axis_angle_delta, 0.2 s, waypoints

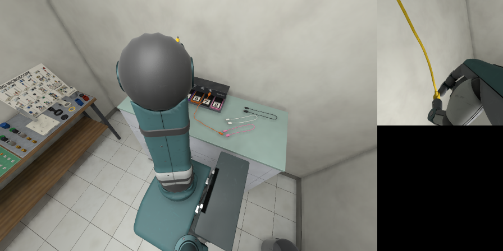R 270 -451 506, -18 -83 53, 98 -22 0, 2, tips 18 33 107, 19 56 108, 6 46 62. Base. Head -66 55. Camera -31 107 784, 23 -52 -82, -91 -41 0

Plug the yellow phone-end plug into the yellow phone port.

position: 0.7 -0.1 -0.9; rotation: -0.16 0.05 -0.99 0.5; gripper: 0.0; thumb: 0.0 0.5 -0.4; index: 0.2 -1.0 -0.6; middle: 0.0 0.0 0.0
base: -0.1 0.0 0.0
